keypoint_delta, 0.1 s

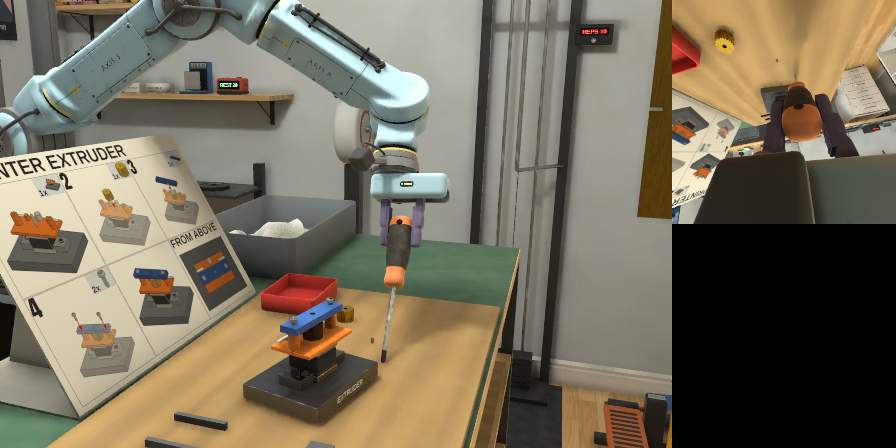R 75 218 844, -8 91 -42, 94 -7 -34, 31. Base. Camera 361, 0 23 97, 100 0 0

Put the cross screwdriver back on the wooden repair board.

R506525508540509519481513541 B500500500
